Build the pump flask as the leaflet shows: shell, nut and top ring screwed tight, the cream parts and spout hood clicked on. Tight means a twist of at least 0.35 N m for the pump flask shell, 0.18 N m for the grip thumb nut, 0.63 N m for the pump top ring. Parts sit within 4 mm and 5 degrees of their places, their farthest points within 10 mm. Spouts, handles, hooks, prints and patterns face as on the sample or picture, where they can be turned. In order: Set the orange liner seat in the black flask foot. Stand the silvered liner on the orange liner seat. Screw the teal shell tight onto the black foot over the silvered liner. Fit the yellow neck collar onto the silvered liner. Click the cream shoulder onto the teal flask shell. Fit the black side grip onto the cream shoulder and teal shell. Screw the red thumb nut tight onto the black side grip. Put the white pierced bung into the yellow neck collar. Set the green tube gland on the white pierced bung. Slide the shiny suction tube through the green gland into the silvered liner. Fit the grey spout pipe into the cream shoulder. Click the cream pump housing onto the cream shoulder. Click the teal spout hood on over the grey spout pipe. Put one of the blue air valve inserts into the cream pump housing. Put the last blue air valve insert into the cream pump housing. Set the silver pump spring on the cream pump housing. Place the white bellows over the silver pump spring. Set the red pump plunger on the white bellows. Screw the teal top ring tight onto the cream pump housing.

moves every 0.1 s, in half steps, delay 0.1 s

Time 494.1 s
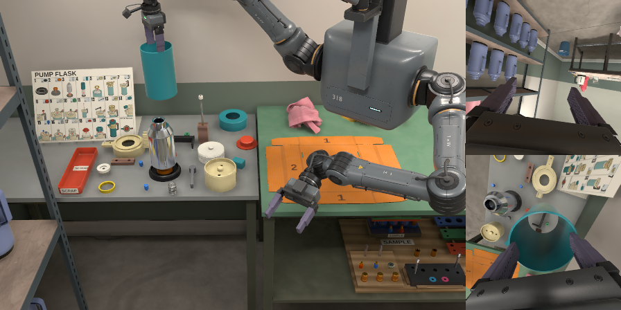C535 R421676678500600501453500588092e497610653 L525740509443539428578500438094e627703495

R497472393
R506486390
R512496389
R514502391
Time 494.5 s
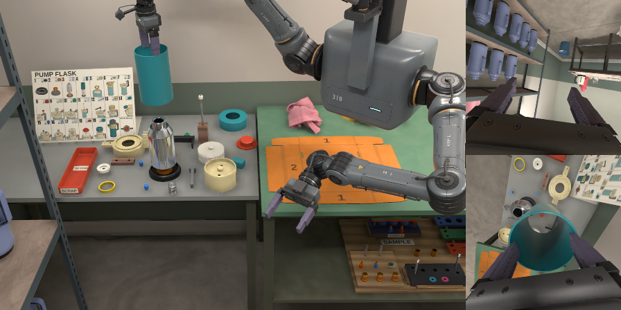C535 R422672654500600501453500588092e502607642 L525740509443539428578500438094e627703495

R512506403
R510508419
R507512444e502506468
R504514468
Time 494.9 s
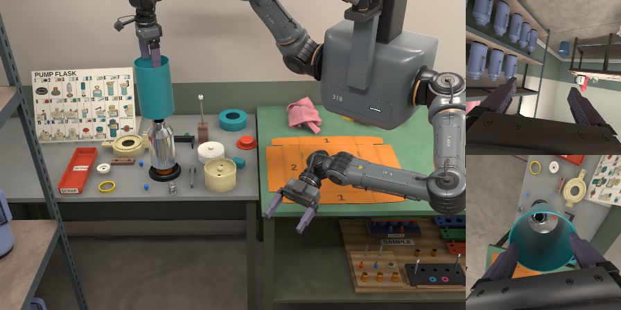C535 R425674635500600500452500588092e505607632 L525740509443539428578500438094e627703495

R501508488
hold
hold
R500508500
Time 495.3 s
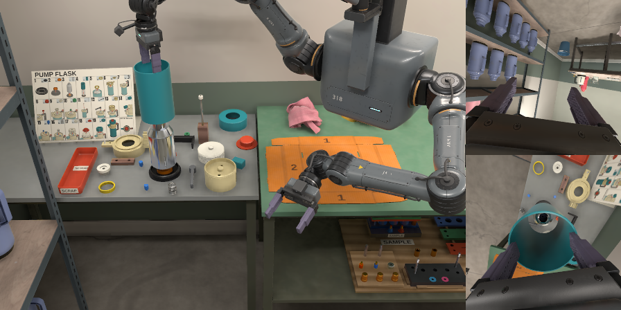C535 R425676634500600500452500588092e505607630 L525740509442539428578500437094e627703495

R500518500
R500522500
R500522500
R500522500
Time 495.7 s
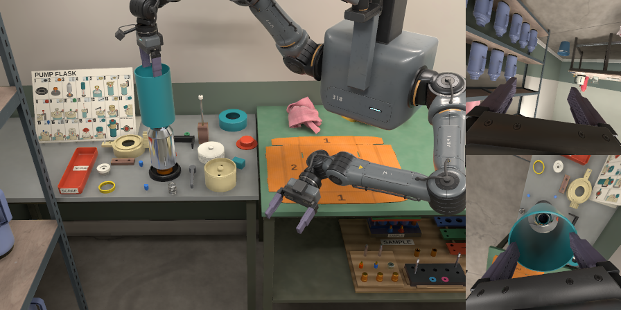C535 R425681634500600500452500588092e504609627 L525740509443539428578500438094e627703495

R500526500
R500542500
R500556500
R500568500
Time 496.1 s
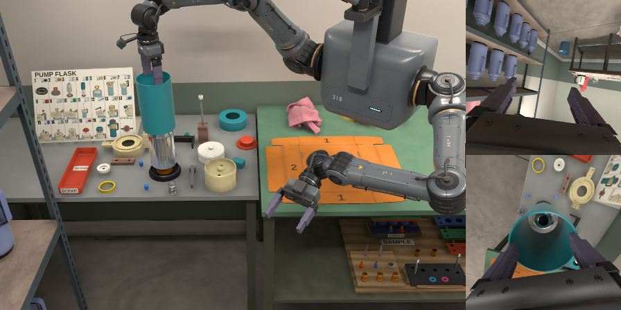C535 R425690634500600500452500588092e502612621 L525740509443539428578500438094e627703495

R500576500
R500578500
R500578500
R500576500
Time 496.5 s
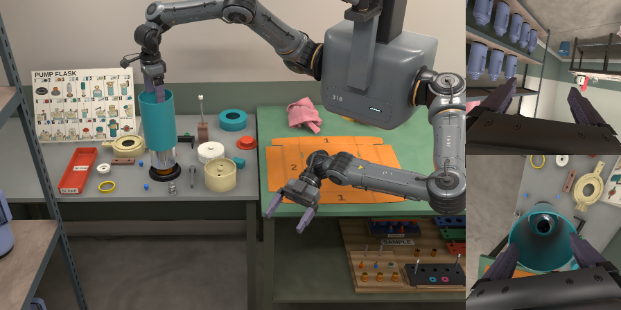C535 R425708634500600500452500588092e498620614 L525740509443539428578500438094e627703495

R500576500
R498576500
R500574500
R502562500e483526494
